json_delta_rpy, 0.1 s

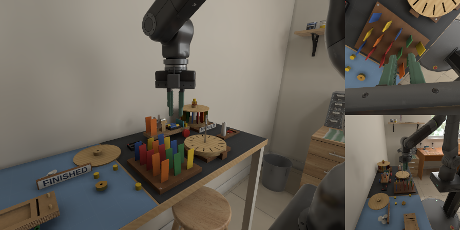R 479 16 982, 0 -1 -100, -76 -65 0, 18. Base. Camera 93 339 1117, 75 -60 -28, -63 -78 0

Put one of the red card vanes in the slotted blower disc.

{"arm": {"position": {"x": 3.1, "y": 9.3, "z": -12.6}, "rotation": {"roll": -0.1, "pitch": 0.1, "yaw": -9.0}}}
